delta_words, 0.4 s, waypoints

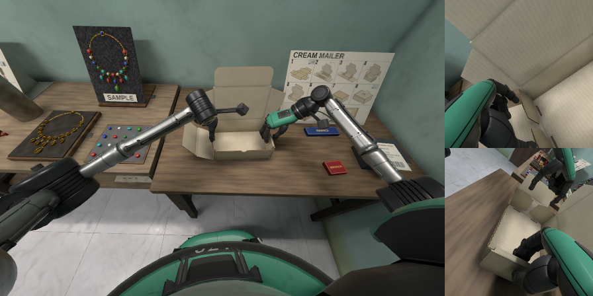R 195 467 375, -7 100 -6, -100 -7 4, 5, tips 10 36 124, 24 56 125, 6 57 125, -10 43 56, -22 41 51. L -35 421 381, 0 100 0, 6 0 -100, 47, tips 15 -5 125, 15 -90 126, 6 -43 74, -10 -40 66, -22 -39 59. Base. Head -7 49. Camera 525, 1 82 58, 100 -1 0

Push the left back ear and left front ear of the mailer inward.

R right 0 tipaway 0 close 5t501507498i499497499m500496498r500500500l500500500 L left 1 down 17 tipaway 0 open 4t500503500i500498500m500500501r500499500l500501500 E500500
